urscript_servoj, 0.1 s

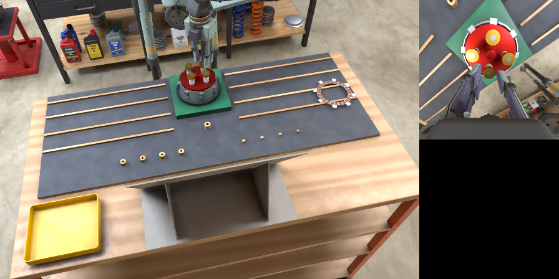R joints -76 106 53 129 53 106 155, 510 28 154, 0 0 -100, -64 -77 0, 31. Torso joints 563. Base. Camera 1438 -110 926, -60 10 -79, 20 98 -3
servoj([-1.3201, 1.8523, 0.9289, 2.2567, 0.9247, 1.8476, 2.7087])
rq_move(190)
set_torso([0.563])
set_base([0.000, 0.000, 0.0000])

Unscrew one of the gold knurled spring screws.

servoj([-1.3234, 1.8433, 0.9458, 2.2726, 0.9393, 1.8347, 2.7074])
